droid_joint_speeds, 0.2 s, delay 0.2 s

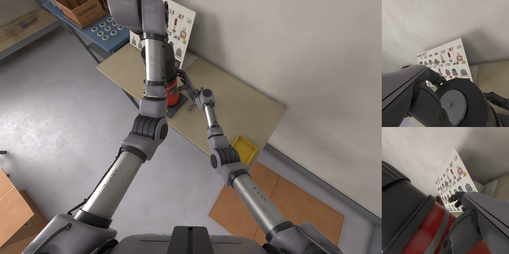R joints 38 -16 50 77 -36 0, 698 112 205, 12 99 -1, 99 -12 0, 96, tips 15 -32 111, 28 126 111, 5 126 112, -18 126 108, -44 120 88. L joints 63 -15 71 -16 -96 8, 703 156 408, 4 0 -100, -100 -8 -4, 96, tips 15 12 123, 26 -105 125, 5 -106 126, -11 -40 66, -27 -38 60. Torso joints 423. Base. Camera 214 1 789, 35 1 -94, 2 -100 0

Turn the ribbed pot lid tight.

[0.00, 0.00, 0.00, 0.00, 0.00, 0.00, 0.00, 0.000, 0.000, 0.000, 0.000, 0.000, 0.000, 0.000, 0.000, 0.000, 0.000, 0.000, 0.000, 0.000, 0.000, 0.000, 0.38, -0.12, -1.04, -0.81, -0.28, 1.85, 0.00, 0.000, 0.000, 0.000, 0.000, 0.000, 0.000, 0.000, 0.000, 0.000, 0.000, 0.000, 0.000, 0.000, 0.000, 0.000, 0.000, 0.000, 0.000, 0.00]
